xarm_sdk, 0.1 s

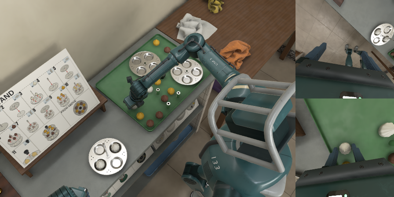R 513 -274 29, 21 -14 -97, -57 -82 0, 43. L 495 308 303, 0 0 -100, 0 -100 0, 110. Base. Camera 232 401 1292, 15 -49 -86, -96 -28 -1
right.set_servo_cartesian([513.5, -274.0, 29.4, -179.7, -14.4, -35.0])
right.set_gripper_position(334)
left.set_servo_cartesian([494.6, 307.7, 303.1, 180.0, 0.0, 0.0])
left.set_gripper_position(850)
base.move(0.0, 0.0, 0.0)

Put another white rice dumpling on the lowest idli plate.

right.set_servo_cartesian([513.9, -274.7, 28.1, -179.6, -14.5, -35.2])
